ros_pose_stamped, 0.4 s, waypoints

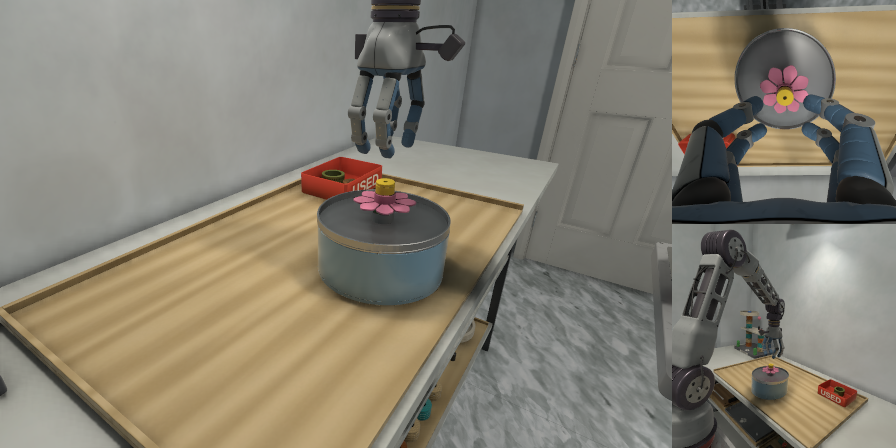R 762 139 221, 0 -1 -100, 0 100 -1, 44, tips 18 -30 147, 18 30 146, -18 30 147, -18 -30 146. Base. Camera 509 640 362, 50 -75 -44, -83 -56 1
pose: {position: {x: 0.7625, y: 0.1389, z: 0.2208}, orientation: {x: 0.000, y: -1.000, z: 0.004, w: 0.001}}
gripper: {position: 0.0440}
thumb: {thumb_x: 0.0180, thumb_y: -0.0304, thumb_z: 0.1469}
index: {index_x: 0.0184, index_y: 0.0296, index_z: 0.1464}
middle: {middle_x: -0.0184, middle_y: 0.0296, middle_z: 0.1465}
ring: {ring_x: -0.0184, ring_y: -0.0299, ring_z: 0.1464}
base: {forward: 0.0000, left: 0.0000, turn_left: 0.000}

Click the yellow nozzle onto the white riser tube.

pose: {position: {x: 0.7225, y: 0.1407, z: 0.2748}, orientation: {x: -0.008, y: -1.000, z: 0.002, w: 0.001}}
gripper: {position: 0.0696}
thumb: {thumb_x: 0.0180, thumb_y: -0.0428, thumb_z: 0.1468}
index: {index_x: 0.0184, index_y: 0.0426, index_z: 0.1464}
middle: {middle_x: -0.0184, middle_y: 0.0427, middle_z: 0.1465}
ring: {ring_x: -0.0184, ring_y: -0.0431, ring_z: 0.1464}
base: {forward: 0.0004, left: 0.0000, turn_left: 0.000}
